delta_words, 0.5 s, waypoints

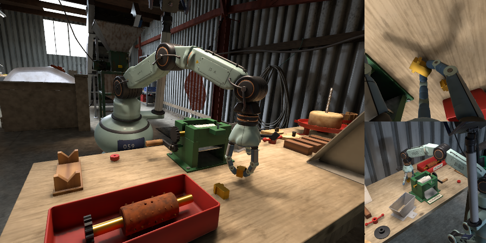R 198 270 542, 1 100 0, -50 0 -87, 83, tips 0 -117 123, 15 3 148, -16 4 149. Base. Camera 314, 1 22 97, 100 -5 0

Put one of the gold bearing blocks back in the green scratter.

R left 35 up 123 away 23 cw 6 tipright 1 close 15t500500500i483498493m519497492 B500500500
